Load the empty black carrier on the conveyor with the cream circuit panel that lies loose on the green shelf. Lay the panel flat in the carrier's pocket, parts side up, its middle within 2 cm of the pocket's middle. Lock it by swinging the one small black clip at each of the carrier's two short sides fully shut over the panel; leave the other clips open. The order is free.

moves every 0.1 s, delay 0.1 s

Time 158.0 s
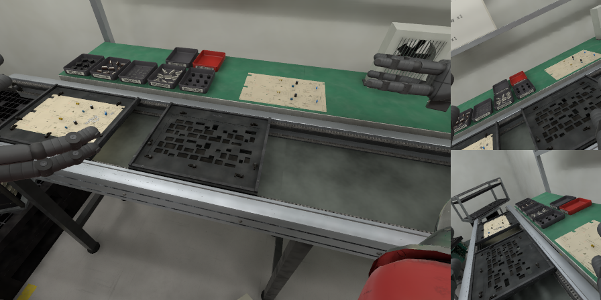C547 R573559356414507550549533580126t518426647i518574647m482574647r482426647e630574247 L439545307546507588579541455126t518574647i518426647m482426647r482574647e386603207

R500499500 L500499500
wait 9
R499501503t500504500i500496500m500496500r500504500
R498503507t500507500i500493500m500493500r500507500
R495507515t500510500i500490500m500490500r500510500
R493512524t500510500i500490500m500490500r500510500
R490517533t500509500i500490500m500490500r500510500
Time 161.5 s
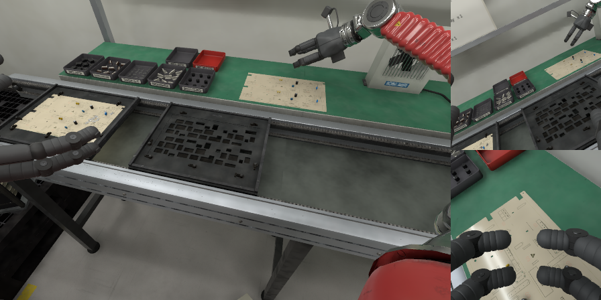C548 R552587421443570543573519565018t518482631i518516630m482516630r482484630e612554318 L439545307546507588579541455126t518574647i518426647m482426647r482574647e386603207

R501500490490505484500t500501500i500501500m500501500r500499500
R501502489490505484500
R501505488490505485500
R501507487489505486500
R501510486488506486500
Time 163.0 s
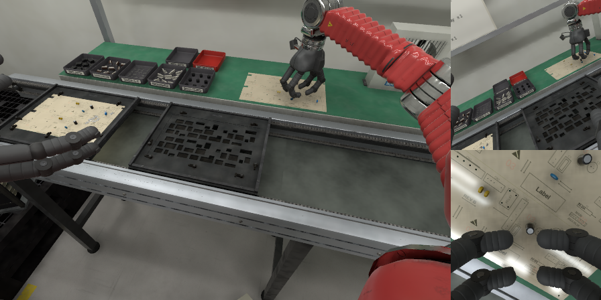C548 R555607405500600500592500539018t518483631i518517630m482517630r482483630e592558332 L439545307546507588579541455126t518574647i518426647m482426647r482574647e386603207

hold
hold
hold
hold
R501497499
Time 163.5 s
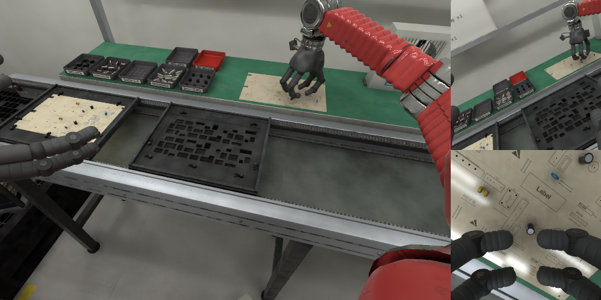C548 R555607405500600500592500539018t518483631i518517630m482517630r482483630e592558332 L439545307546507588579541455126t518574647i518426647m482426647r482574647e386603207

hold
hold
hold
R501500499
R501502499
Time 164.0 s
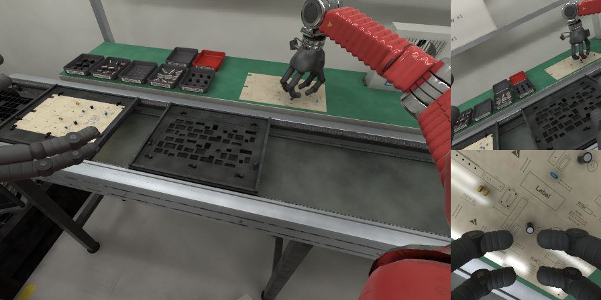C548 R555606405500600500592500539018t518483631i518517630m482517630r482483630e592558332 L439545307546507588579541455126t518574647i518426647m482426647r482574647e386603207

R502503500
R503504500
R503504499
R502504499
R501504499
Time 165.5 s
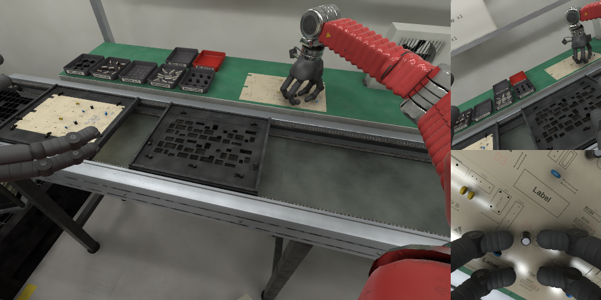C547 R556613405500600500592500539018t518483630i518517630m482517630r482483630e592560331 L439545307546507588579541455126t518574647i518426647m482426647r482574647e386603207

R501499500r500500501
hold
hold
R500499499
Rt500501500i500499500m500499500r500501500
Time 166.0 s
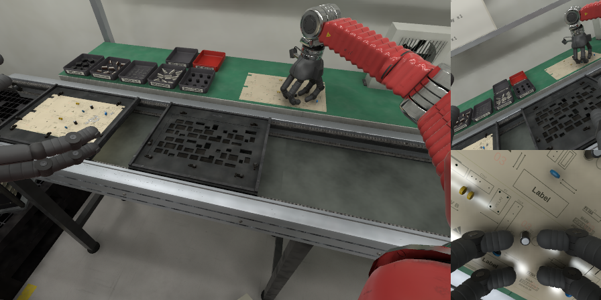C547 R556613405500600500592500539018t518483630i518517630m482517630r482483631e592560331 L439545307546507588579541455126t518574647i518426647m482426647r482574647e386603207

Rt500505500i500496500m500496500r500505500
R501499500
Rt500504500i500495500m500495500r500505500
Rt500503500i500495500m500495500r500505500
Rt500503500i500495500m500495500r500505500
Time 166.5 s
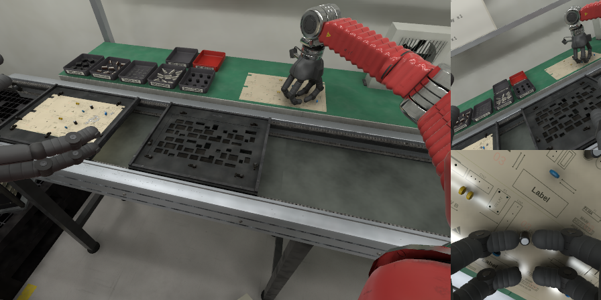C547 R556613405500600500592500539007t518488630i518512630m482512630r482489630e592560331 L439545307546507588579541455126t518574647i518426647m482426647r482574647e386603207

Rt500503500i500495500m500495500r500505500
Rt500498500i500501500m500495500r500505500
Ri500501500m500495500
Rt500502498i500496498m500498498r500502498
Rt500505497i500492496m500495496r500505496
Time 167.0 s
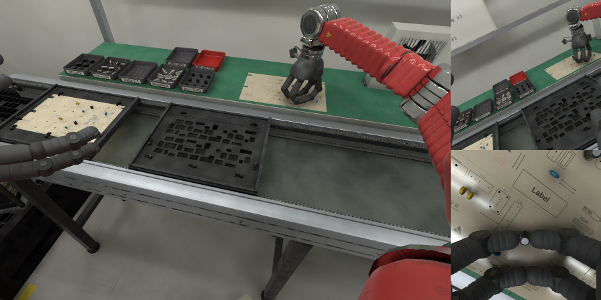C547 R556613405500600500592500539007t518488630i518511631m482507631r482494631e592560331 L439545307546507588579541455126t518574647i518426647m482426647r482574647e386603207

Rt500507496i500489494m500492494r500508494
Rt500506497
Rm500493496
hold
R500498499
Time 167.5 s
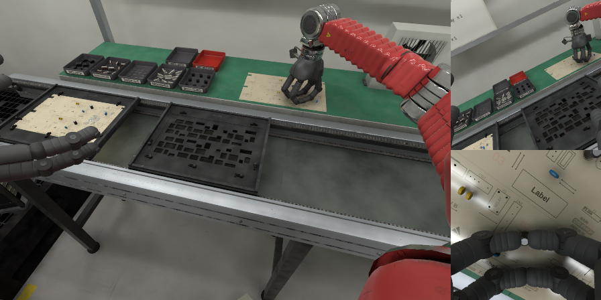C548 R556613405500600500592500539003t518490629i518509630m482506629r482494629e592560331 L439545307546507588579541455126t518574647i518426647m482426647r482574647e386603207

R500497499
R500496499
R501495500
R501492500
R500490499
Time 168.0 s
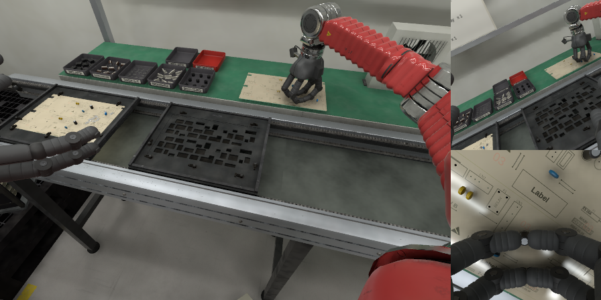C548 R556611405500600500592500539003t518490630i518509630m482506629r482494629e592560331 L439545307546507588579541455126t518574647i518426647m482426647r482574647e386603207

R500487499
R501485500
R501485500
R500487499
R500491499
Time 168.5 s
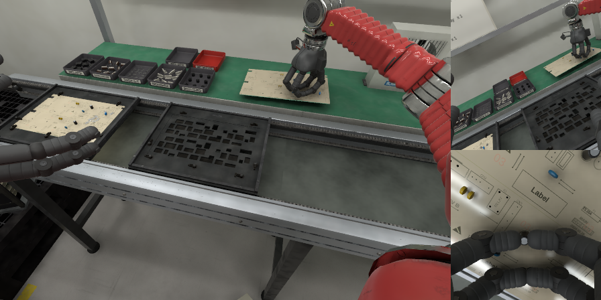C548 R556605405500600500592500539003t518490630i518509630m482506629r482494629e592558332 L439545307546507588579541455126t518574647i518426647m482426647r482574647e386603207

R500495499
hold
hold
R498497497501500501500
R494495493
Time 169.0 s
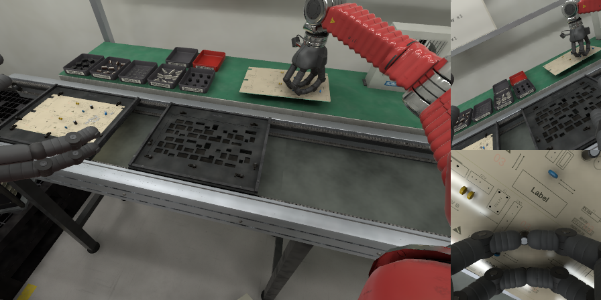C548 R555604404500600500592500539003t518490630i518509630m482506629r482494629e593557332 L439545307546507588579541455126t518574647i518426647m482426647r482574647e386603207

R489493488502500502500
R482491483502500503500
R475492476502500502500
R469495471
R465498467
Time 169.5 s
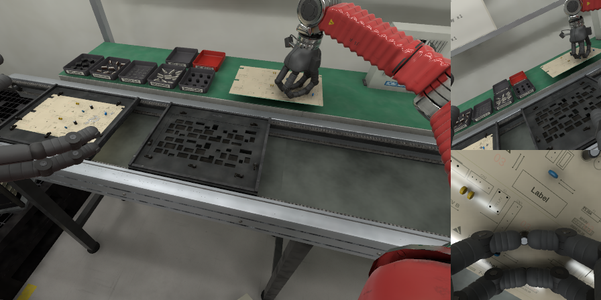C548 R544601394497600504592501539003t518490630i518509630m482506629r482494629e597558329 L439545307546507588579541455126t518574647i518426647m482426647r482574647e386603207

R463499466500500501500
R462500465
R462500465
R462500465
R462500465
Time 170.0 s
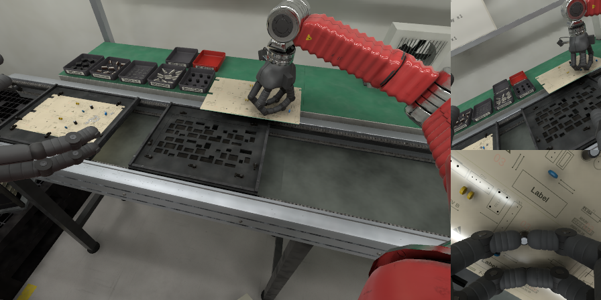C548 R523602375497600504592501539003t518490630i518509630m482506629r482494629e593562330 L439545307546507588579541455126t518574647i518426647m482426647r482574647e386603207

R462500465e483507507
R461500465e481503509
R464500467e479503509
R467501469e480500509
R474504475e484500507
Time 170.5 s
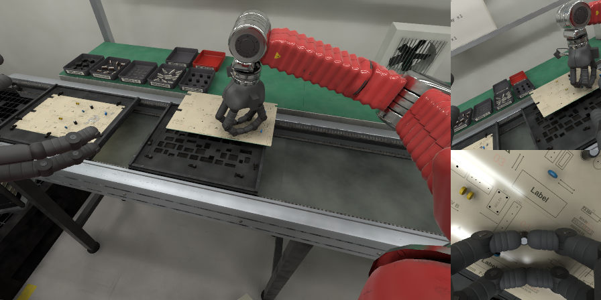C548 R503603357497600504592501539003t518490630i518509630m482506629r482494629e582564335 L439545307546507588579541455126t518574647i518426647m482426647r482574647e386603207

R479508480e486505504
R484511485
R487513487
R491510491t500506497i500491496
R495506494
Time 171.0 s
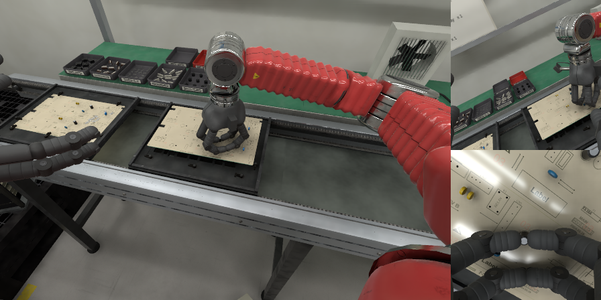C548 R495609349497600503592501539003t518490630i518509630m482506629r482494629e576567336 L439545307546507588579541455126t518574647i518426647m482426647r482574647e386603207

R498502497
hold
hold
R501503500502501501500
R501508500503501502500
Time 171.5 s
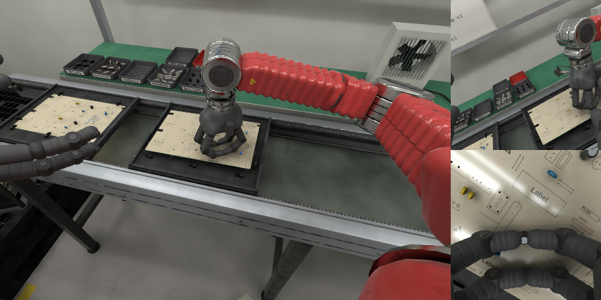C548 R494612348496600504592502538003t518490630i518509631m482506629r482494629e576569336 L439545307546507588579541455126t518574647i518426647m482426647r482574647e386603207

R501508499
R501505499
R500503499
R500502499
R500501499
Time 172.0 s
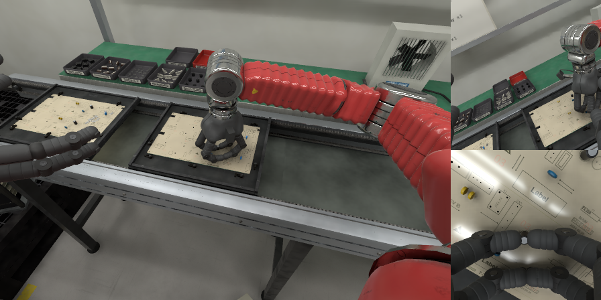C548 R494615348495600506592502538003t518490631i518509631m482506629r482494629e577570335 L439545307546507588579541455126t518574647i518426647m482426647r482574647e386603207

R501500499
R501500498
R501500497
hold
R501500498
hold
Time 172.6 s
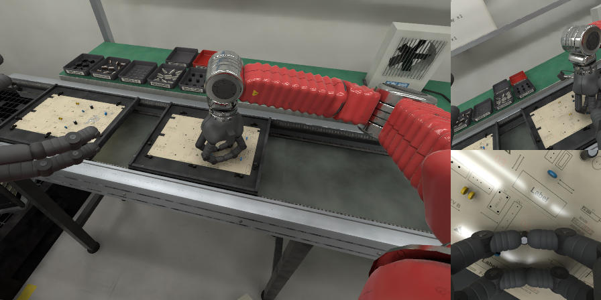C548 R494616348495600506592502538003t518490631i518509631m482506629r482494629e577570335 L439545307546507588579541455126t518574647i518426647m482426647r482574647e386603207

hold
Rt500503498i500495497m500496498r500504498
R501499499t500500501i500499500m500499500r500501500
R501498499t500499500i500501500m500501500r500499500
R501497499
R501493499t500499499i500501500m500501500r500499500
R501487499t500501500i500499500m500499500r500501500
R502482498t500497500i500503500m500503500r500497500
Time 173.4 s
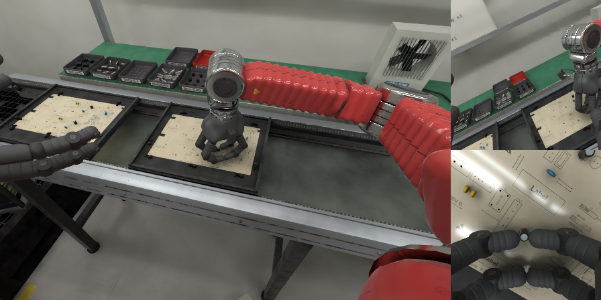C548 R494613347495600506592502538006t518488631i518510632m482508629r482493630e577569335 L439545307546507588579541455126t518574647i518426647m482426647r482574647e386603207

R503479497501502500500t500494499i500507499m500508500r500492500
R506483496503505502500t500491500i500510499m500512501r500488501
R508490494504509504500t500490500i500511499m500513501r500486501
R511493491506512506500t500489500i500511500m500513501r500487501
R513494489507513507500t500489500i500512500m500512500r500487500
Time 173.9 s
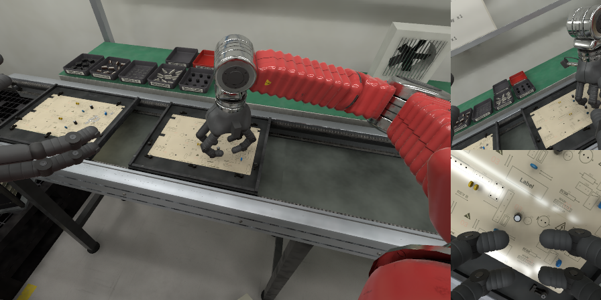C548 R498606345491599513596505527030t518476631i518522631m482522630r482478631e583566334 L439545307546507588579541455126t518574647i518426647m482426647r482574647e386603207

R514495488507514507500t500489504i500512503m500512503r500488503
R515495489507514507500t500489509i500512508m500512508r500488508
R513496490506512507500t500490512i500511512m500511512r500489512
R510497492505510505500t500491511i500508511m500508511r500492511
R507497494504507504500i500507508m500508508r500492508
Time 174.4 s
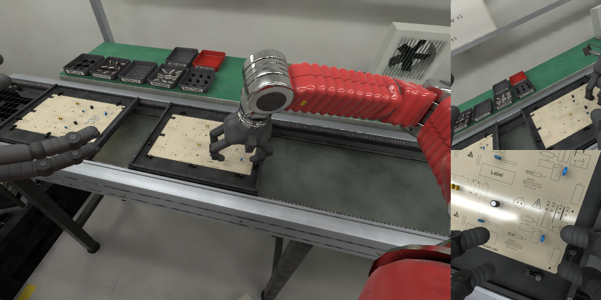C547 R504604340484595528599516505066t518459643i518541642m482540642r482460642e594565329 L439545307546507588579541455126t518574647i518426647m482426647r482574647e386603207

R504498496502504502500
Rm500503502
R501499499
Rt500499500
hold
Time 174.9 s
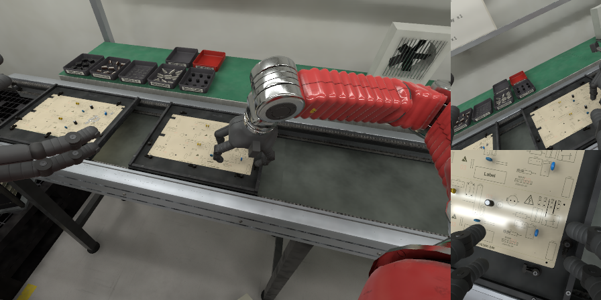C547 R506604339483594531598517501073t518455646i518545646m482545646r482455646e596564328 L439545307546507588579541455126t518574647i518426647m482426647r482574647e386603207

hold
R501502500
R501505500
R501506500
R500505500
R500503499
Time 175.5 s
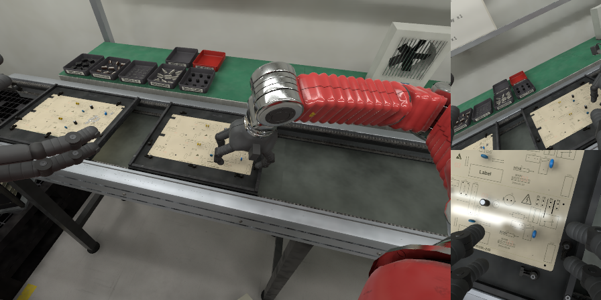C547 R506606339483594530598517501073t518455646i518545646m482545646r482455646e596565327 L439545307546507588579541455126t518574647i518426647m482426647r482574647e386603207

R499502499
R498501500
R496501501m500503501
R495500501m500503501
R495499502
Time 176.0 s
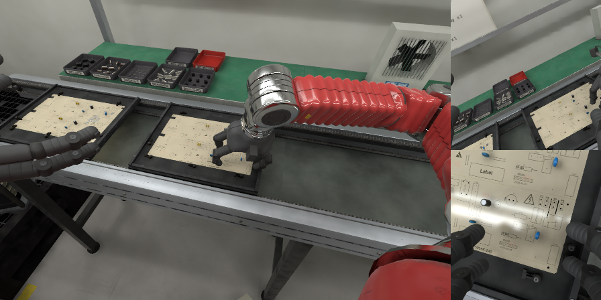C547 R504607340483594530599517501073t518455646i518545646m482545646r482455646e594566328 L439545307546507588579541455126t518574647i518426647m482426647r482574647e386603207

R495500503
R496500504
R497500504
R498500503
R499500502
